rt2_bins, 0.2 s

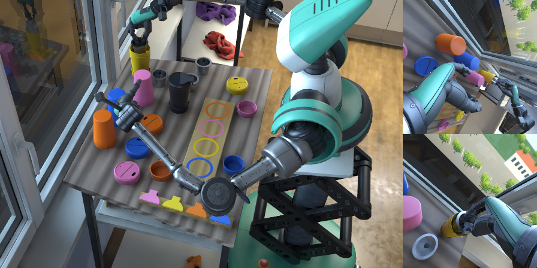R 695 -238 167, 4 1 -100, 99 16 4, 4, tips 15 38 124, 24 57 125, 6 56 125, -10 43 56, -22 41 51. L 618 88 210, 0 -100 0, -51 0 86, 84, tips 15 3 124, 24 -97 125, 6 -97 125, -10 -40 66, -22 -39 60. Base. Camera 173 1259 1333, 12 -68 -72, -97 -23 5

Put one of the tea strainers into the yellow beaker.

0 128 128 111 128 128 128 255 128 128 128 128 128 128 128 128 128 128 128 128 128 128 128 128 128 128 128 128 128 30 128 128 128 128 128 128 128 128 128 128 128 128 128 128 128 128 128 128
